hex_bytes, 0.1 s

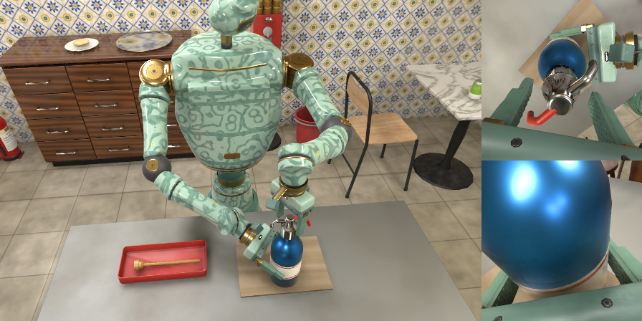R 125 912 627, 81 38 -45, -49 0 -87, 91. L 121 734 631, 1 100 -1, -59 2 81, 68. Base. Camera 991, -1 64 77, 100 1 0

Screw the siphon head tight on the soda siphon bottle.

8008008008008008004357FF7FD7787FF7FA64A614800800800
